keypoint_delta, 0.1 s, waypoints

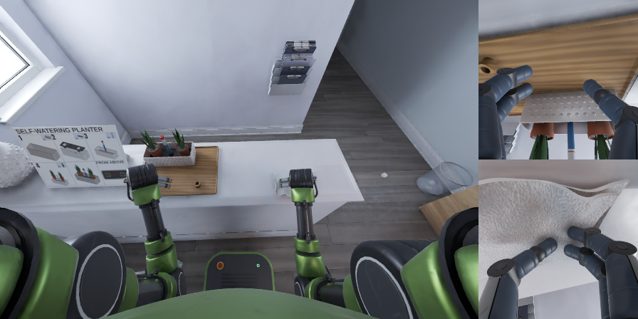R 230 751 369, -26 90 34, -96 -19 -21, 9, tips 0 -10 143, 12 19 147, -12 13 146. L -350 673 337, 7 94 33, -98 0 21, 60, tips 0 39 145, 12 -38 147, -12 -38 147. Base. Head 0 56. Camera 771, 0 83 56, 100 0 0

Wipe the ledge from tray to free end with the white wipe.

R596510497503495512494493510t500496501i500495500m500499499 L500501500504499501496500503t500499500i500500500m500500500 B500500500 E500500
